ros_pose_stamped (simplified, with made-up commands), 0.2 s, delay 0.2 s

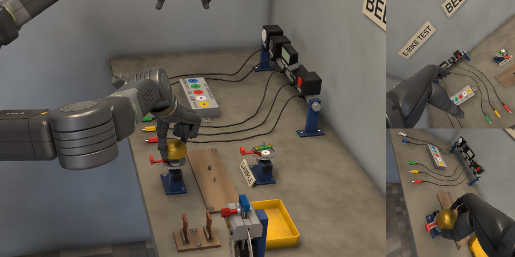R 502 -49 106, -1 0 -100, 72 69 -1, 35, tips 15 11 124, 15 78 126, 6 44 63, -10 42 56, -22 42 51. L 556 237 338, 0 0 -100, -100 0 0, 96, tips 15 12 123, 21 -106 124, 4 -106 125, -13 -107 122, -28 -104 102. Base. Camera 339 -1277 884, 14 85 -51, 99 -15 2
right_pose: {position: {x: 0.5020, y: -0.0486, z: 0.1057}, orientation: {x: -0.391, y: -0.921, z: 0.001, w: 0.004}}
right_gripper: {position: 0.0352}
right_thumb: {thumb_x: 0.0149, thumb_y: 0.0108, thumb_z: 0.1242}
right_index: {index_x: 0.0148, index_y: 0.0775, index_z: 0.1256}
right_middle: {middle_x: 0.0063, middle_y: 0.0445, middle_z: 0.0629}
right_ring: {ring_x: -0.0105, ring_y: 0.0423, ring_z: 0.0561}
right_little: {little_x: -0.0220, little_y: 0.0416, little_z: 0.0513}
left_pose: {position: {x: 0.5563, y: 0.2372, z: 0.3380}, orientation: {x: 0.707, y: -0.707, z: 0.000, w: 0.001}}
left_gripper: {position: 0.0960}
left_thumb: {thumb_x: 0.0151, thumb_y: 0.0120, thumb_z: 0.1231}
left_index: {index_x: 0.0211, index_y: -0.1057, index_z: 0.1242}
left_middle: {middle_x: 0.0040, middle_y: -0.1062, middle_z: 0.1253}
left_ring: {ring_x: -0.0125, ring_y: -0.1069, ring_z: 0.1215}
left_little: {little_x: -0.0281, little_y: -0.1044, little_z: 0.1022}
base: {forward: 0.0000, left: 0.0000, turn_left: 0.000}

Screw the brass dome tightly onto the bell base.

right_pose: {position: {x: 0.5022, y: -0.0503, z: 0.0995}, orientation: {x: -0.391, y: -0.921, z: 0.001, w: -0.002}}
right_gripper: {position: 0.0198}
right_thumb: {thumb_x: 0.0151, thumb_y: 0.0233, thumb_z: 0.1233}
right_index: {index_x: 0.0160, index_y: 0.0656, index_z: 0.1237}
right_middle: {middle_x: 0.0063, middle_y: 0.0445, middle_z: 0.0628}
right_ring: {ring_x: -0.0107, ring_y: 0.0425, ring_z: 0.0557}
right_little: {little_x: -0.0216, little_y: 0.0416, little_z: 0.0513}
left_pose: {position: {x: 0.5564, y: 0.2372, z: 0.3379}, orientation: {x: 0.707, y: -0.707, z: -0.001, w: 0.001}}
base: {forward: 0.0001, left: 0.0000, turn_left: 0.000}
